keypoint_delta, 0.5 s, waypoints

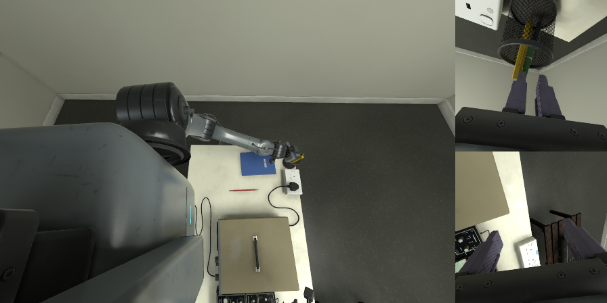R 289 715 -296, 48 87 2, 87 -48 4, 94. L 380 854 321, 72 67 18, -25 1 97, 18. Base. Camera 990, 0 93 36, 100 0 0

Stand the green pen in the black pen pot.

R500500500 L445424488491500539510500461 B500500500
